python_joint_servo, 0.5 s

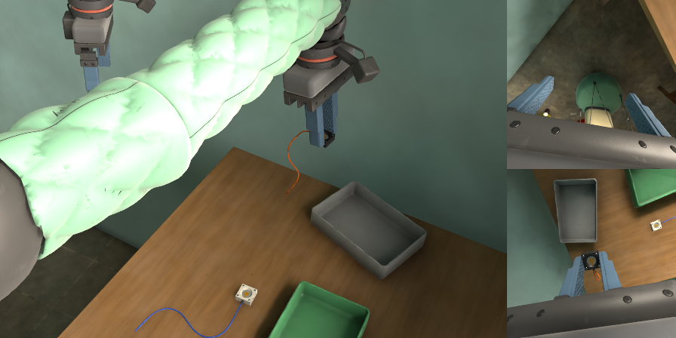R joints 87 14 -92 67 -101 87 -82, 967 18 198, 11 -11 -99, -70 -71 0, 24. L joints 48 49 -50 122 76 -108 59, 623 227 182, -9 -5 -99, -5 -100 5, 110. Torso joints 694. Camera 786 -602 733, 9 72 -69, 99 -12 0
right.servo_j([1.513, 0.247, -1.610, 1.171, -1.764, 1.511, -1.425])
right.gripper.move(0.024)
left.servo_j([0.837, 0.857, -0.864, 2.137, 1.325, -1.892, 1.037])
left.gripper.move(0.110)
torso.move(0.694)

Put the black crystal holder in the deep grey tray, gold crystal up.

right.servo_j([1.448, 0.211, -1.631, 0.965, -1.776, 1.357, -1.954])
right.gripper.move(0.016)
